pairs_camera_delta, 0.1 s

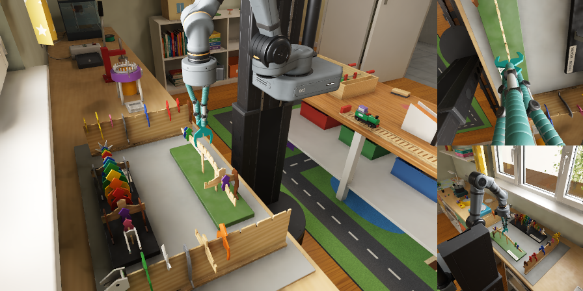R -52 -78 947, 1 83 56, -56 47 -68, 8. Base. Camera 710, 0 -83 -56

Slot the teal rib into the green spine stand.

position x=+0 y=+7 z=+5 rotation rx=+0.0 ry=+0.1 rz=+0.0 grip=-8
